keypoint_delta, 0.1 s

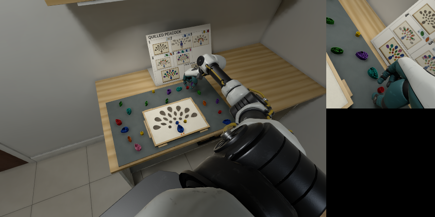R 155 632 645, -2 100 -3, -76 1 64, 11, tips 15 28 124, 16 65 125, 6 44 74, -10 40 66, -21 39 60. Base. Head -40 52. Camera 700, 1 80 60, 100 -1 0

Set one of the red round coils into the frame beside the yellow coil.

R501516529503500500507499516t500500500i500500500m500500500r500500500l501500500 B500500500
